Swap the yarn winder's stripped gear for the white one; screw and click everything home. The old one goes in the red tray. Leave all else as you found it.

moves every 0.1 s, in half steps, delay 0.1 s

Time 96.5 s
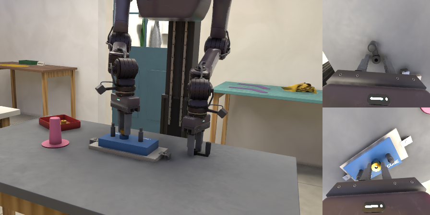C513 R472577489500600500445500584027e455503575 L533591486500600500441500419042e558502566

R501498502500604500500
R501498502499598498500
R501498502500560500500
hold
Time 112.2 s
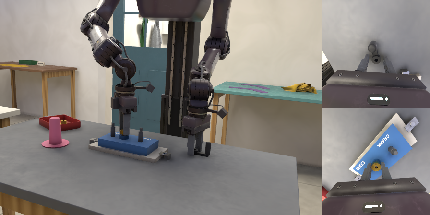C513 R472577488500600500533500405027e433488552 L533591486500600500441500419042e558502566

R499498503500606500500
R499498503500606500500
R499498503500606500500
R499498503502608499500
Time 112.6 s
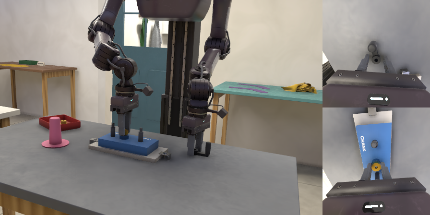C513 R472577488500600500453500412027e438494558 L533591486500600500441500419042e558502566

R499498503502606499500
R499498503500606500500
R499498503500606500500
R499498503500606500500
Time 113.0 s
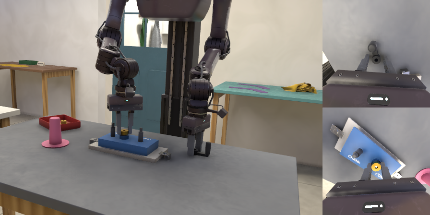C513 R472577488500600500403500475027e445499566 L533591486500600500441500419042e558502566

R499498503500606500500
R501498502499606498500
R501498502499606498500
R501498502499606498500
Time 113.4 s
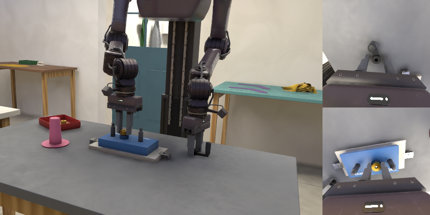C513 R472577488500600500416500554027e452502572 L533591486500600500441500419042e558502566

R501498502499606498500
R501498502499606498500
R501498502499606498500
R501498502499598498500
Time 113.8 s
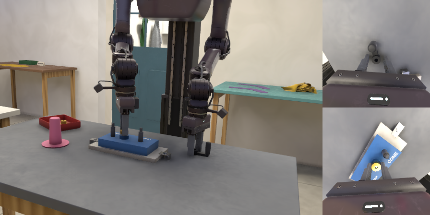C513 R472577489500600500483500599027e457503576 L533591486500600500441500419042e558502566

R501498502500560500500
hold
R501498502500502500500
hold
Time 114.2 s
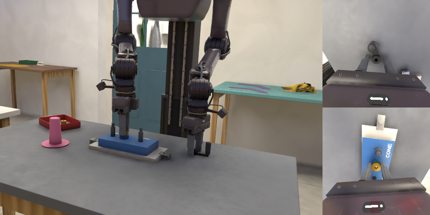C513 R472577489500600500520500598027e460503576 L533591486500600500441500419042e558502566

R501498502500500500510
R501498502500498500509
hold
hold
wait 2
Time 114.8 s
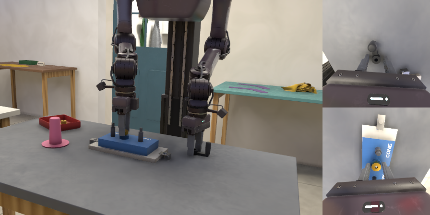C513 R472577489500600500520500598036e460503576 L533591486500600500441500419042e558502566

R498500501500494500500
R498500501500456500500
R501498502498414501500
R499498503497396499500
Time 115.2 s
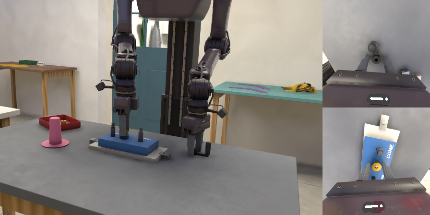C513 R472577488500600500505500600036e459503576 L533591486500600500441500419042e558502566

R499498503499392498500
R499498503500394500500e474496480
R499500503500394500500
R501498502500394500500
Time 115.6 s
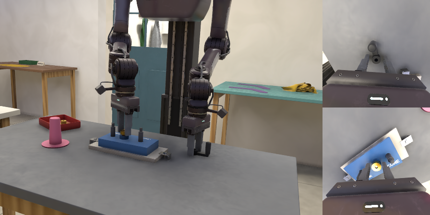C513 R472577488500600500431500572036e454503574 L533591486500600500441500419042e558502566

R501498504500394500500
R501498504500394500500
R501498502500394500500
R499498503500394500500
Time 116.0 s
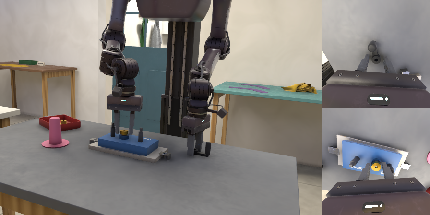C513 R472577489500600500400500498036e449501569 L533591486500600500441500419042e558502566

R499500503502396499500
R499498503502396499500
R499498503500394500500
R501498502500394500500
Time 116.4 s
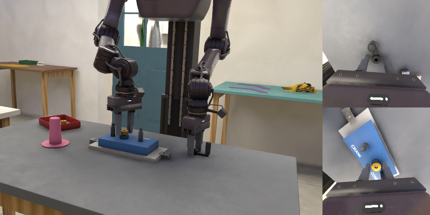C513 R472577488500600500434500425036e442497562 L533591486500600500441500419042e558502566

R501498502500394500500
R499498503500394500500
R499498503500396500500
R501498502499396498500
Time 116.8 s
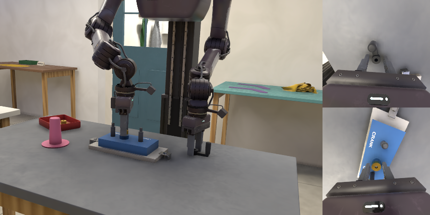C513 R472577489499600500510500401036e436491554 L533591486500600500441500419042e558502566

R501498502499394498500
R499498503500394500500
R501498502500394500500
R501498502500394500500
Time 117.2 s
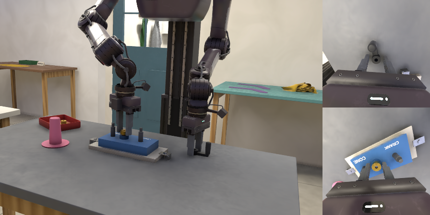C513 R472577488500600500579500439036e432485548 L533591486500600500441500419042e558502566

R501498502500394500500
R501498502500392500500
R501498502499392498500
R499498503499394498500
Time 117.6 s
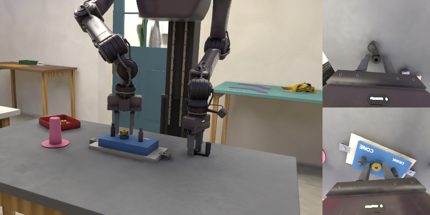C513 R472577488499600500598501517036e430479543 L533591486500600500441500419042e558502566

R499498503500394500500
R501498502500394500500
R501498502500394500500
R501498502500394500500
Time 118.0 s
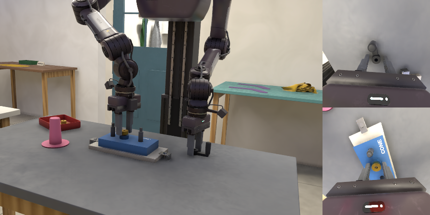C513 R472577488500600500554500584036e429472538 L533591486500600500441500419042e558502566

R501498502500400500500
R499498504500438500500
hold
hold
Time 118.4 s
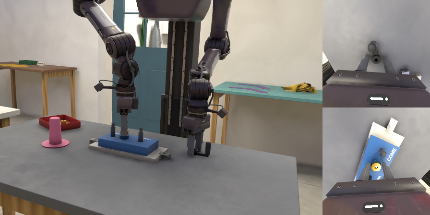C513 R472577488500600500489500599036e429466533 L533591486500600500441500419042e559502566

hold
R501500502500500500464
hold
hold
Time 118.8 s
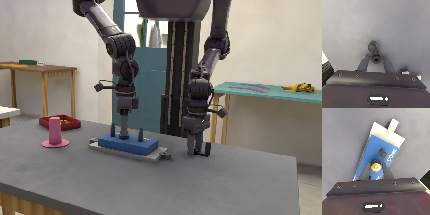C513 R472577488500600500488500599036e429466533 L533591486500600500441500419042e558502566

R499498503
hold
hold
R499498503500526500500
R499498503500570500500
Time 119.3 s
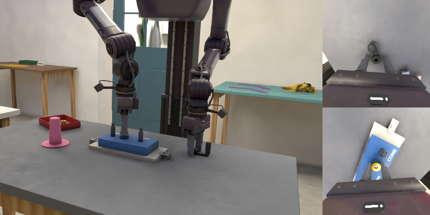C513 R472577488500600500491500600026e429466533 L533591486500600500441500419042e558502566

R499498503500598500500
R499498503500604500500
R499498503500606500500
R499498503500608500500
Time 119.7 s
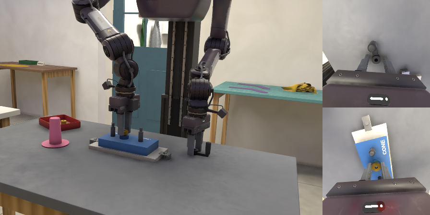C513 R472577488500600500560500580026e429472537 L533591486500600500441500419042e558502566

R499498503500606500500
R499498503500606500500
R499498503500608500500
R499498503498606501500e509532526
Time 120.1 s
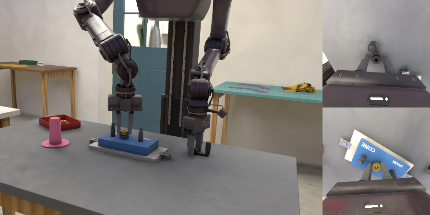C513 R472577488500600500600500510026e429478542 L533591486500600500441500419042e559502566

R499498503498606501500
R499498503500606500500
R499498503500606500500
R499498503500608500500
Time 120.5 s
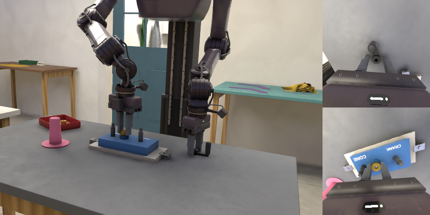C513 R472577488500600500568500427026e432486549 L533591486500600500441500419042e558502566

R499498503500608500500
R499498503500606500500
R499498503500606500500
R499498503500606500500
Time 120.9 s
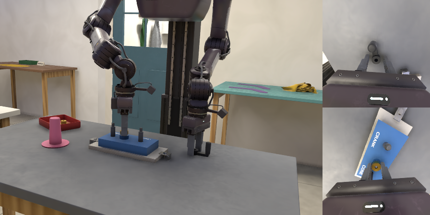C513 R472577488500600500492500400026e436492555 L533591486500600500441500419042e558502566

R499498503500606500500
R499498503500606500500
R501498502500606500500
R501498502500606500500
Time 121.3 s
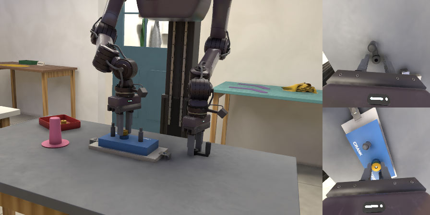C513 R472577488500600500428500431026e441496560 L533591486500600500441500419042e558502566

R501498502500606500500
R499498503500606500500
R499498503500606500500
R501498502500606500500
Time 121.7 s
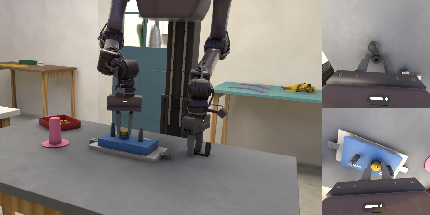C513 R472577488500600500400500506026e448500568 L533591486500600500441500419042e558502566

R501498502500606500500
R501498502500606500500
R501498502499606498500
R499498503500492500500
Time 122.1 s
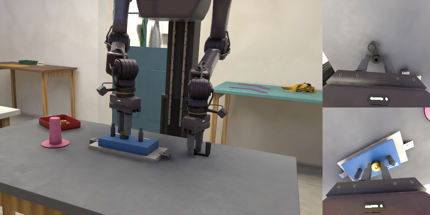C513 R472577488500600500435500576027e454503574 L533591486500600500441500419042e558502566

hold
hold
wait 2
R501500502500498500510 L499498503500500500460
L499498503500500500460
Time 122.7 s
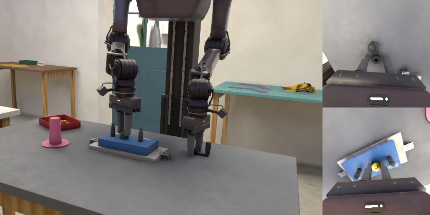C513 R472577488500600500426500567026e454503574 L533591486500600500441500419042e558502566

L499498503500500500460
hold
R501498502 L501500502500500500468
hold
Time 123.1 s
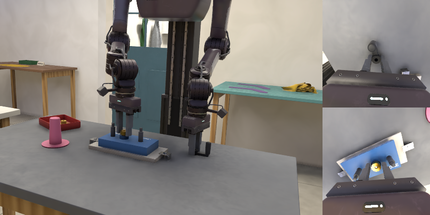C513 R472578488500600501425499567036e454503573 L532591486500600500441500419024e558502566

L501498502
R499484503 L498486501
R499466503498500501500 L492470501
R492450503497506499500 L473454501
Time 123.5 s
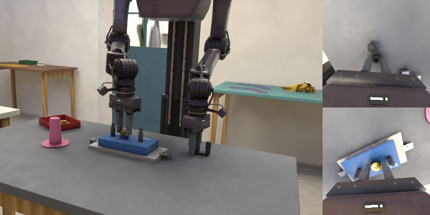C513 R472576489500600501425499567036e454503574 L532590486500600500441500419024e559502566

R480440505500510500500 L451442498500502500500
R454442508500514500500 L430440495
R427456509500516500500 L417442493500502500500
R407472512500516500500 L409448494
